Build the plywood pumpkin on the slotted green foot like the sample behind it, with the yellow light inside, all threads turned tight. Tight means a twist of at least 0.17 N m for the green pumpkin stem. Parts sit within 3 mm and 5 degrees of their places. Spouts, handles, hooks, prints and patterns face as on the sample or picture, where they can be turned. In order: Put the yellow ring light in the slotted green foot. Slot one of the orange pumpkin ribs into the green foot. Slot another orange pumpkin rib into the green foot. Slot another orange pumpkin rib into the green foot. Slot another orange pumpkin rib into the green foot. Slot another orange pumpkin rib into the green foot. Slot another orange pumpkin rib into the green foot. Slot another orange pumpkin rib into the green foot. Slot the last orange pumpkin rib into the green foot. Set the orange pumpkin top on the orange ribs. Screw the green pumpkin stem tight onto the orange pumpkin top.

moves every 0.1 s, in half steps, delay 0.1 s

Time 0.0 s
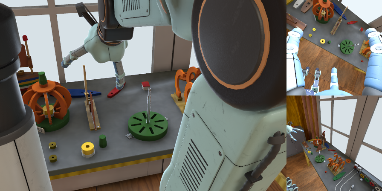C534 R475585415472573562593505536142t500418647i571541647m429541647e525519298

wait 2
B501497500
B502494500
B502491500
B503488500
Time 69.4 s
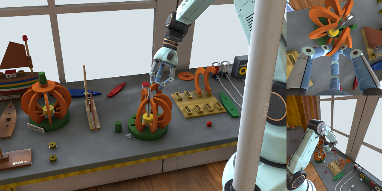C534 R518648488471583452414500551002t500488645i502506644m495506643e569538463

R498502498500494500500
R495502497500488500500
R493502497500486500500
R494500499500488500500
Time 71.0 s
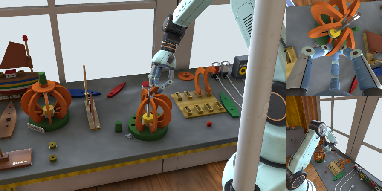C534 R518651488474582450409497542002t500488645i503506644m495506643e567540465

R504512499
R502512500
R500512498
R500512498
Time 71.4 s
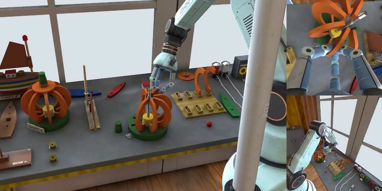C534 R518653488472582450409495542003t500488645i503506644m494506643e567541466

R500510498
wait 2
R498502500t500520488i478484481m521486483
Rt500505498i494496497m506496497
Rt500498500i502500500m498500500
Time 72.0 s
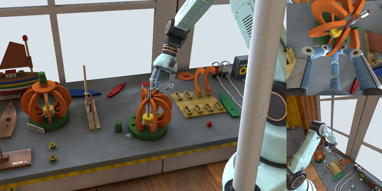C534 R518654488472582450409495542003t500487645i503507644m495506643e567542467

R500500498t500497500i503501500m497502500
Rt500494500i508504500m494503501
Rt500491500i511504501m492504502
Ri511503501m491503502
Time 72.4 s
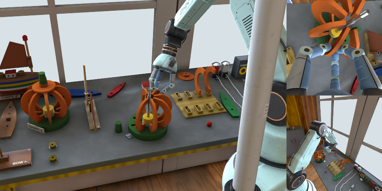C534 R518654488472582450409495542017t500480646i510510645m489509644e567541466

Rt500497500i508501501m493502502
R500498502i505500501
R503490508t500501501m497501501
R506478515500498500500
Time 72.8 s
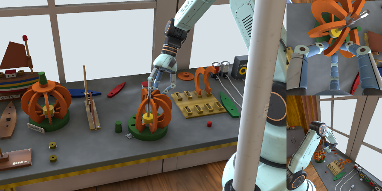C534 R518653488472582450409495542028t500477646i519511646m482511646e567541466

R514468524502496500500
R523460533506492501500
R539454545512484500500
R557450556518474499500
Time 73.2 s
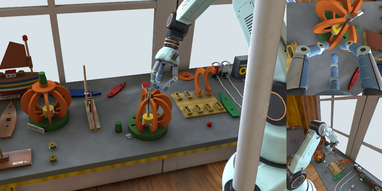C534 R522646494474584451408494538029t500477647i519511647m481511646e571539465

R572456564522468499500
R581466571524464497500
R588478574523462495500
R589490572521460493500
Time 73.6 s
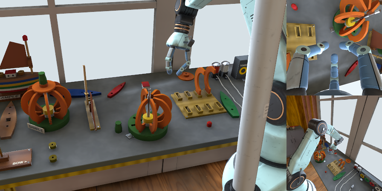C534 R541637510488592462401491510029t500477647i519511647m481511646e576536464

R591500572519460493500
R589510570517462493500
R582516561515466492500
R565518547511474492500
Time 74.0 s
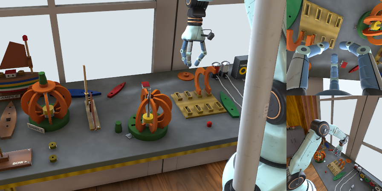C534 R558638523500596471401495485029t500477647i519511647m481511646e580538468

R543520532507482495500
R520518515506490497500
R509512505
R502504502
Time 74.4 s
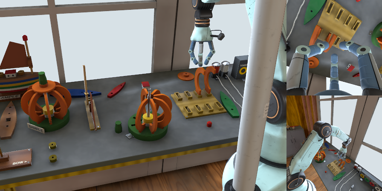C534 R567642529506597477404499473029t500477647i519511647m481511646e581539470

hold
hold
R498516500t500506500i496498500m504498500
R498530500500502498500
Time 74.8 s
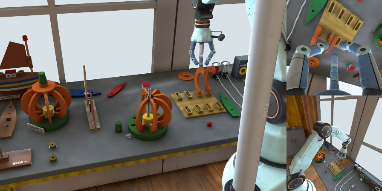C534 R567644529506597477404500473025t500480647i518510647m482511646e581540471

R498534500t500506500i495497500m504497500
R500530500500500500500t500506500i495497500m504497500
R500520498t500506500i495497500m504497500
Rt500504500i495497500m504498500
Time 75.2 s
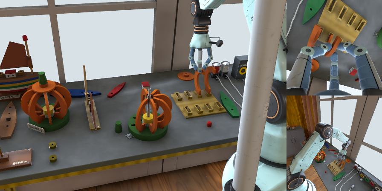C534 R567649529507597476404500474014t500486647i513508647m486508647e580542473

Rt500500499i500500499m504497500
Rm505497500
Rm505496499
Rt500509496i490493495m508495495
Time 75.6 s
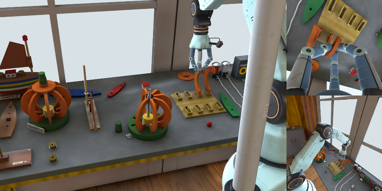C534 R567649529507597477404500474013t500485647i513508646m489507648e580542473

Rt500522489i475485484m522486483
Rt500532479i466479470m532480469
R500498500t500533477i469478470m531478468
R500486500
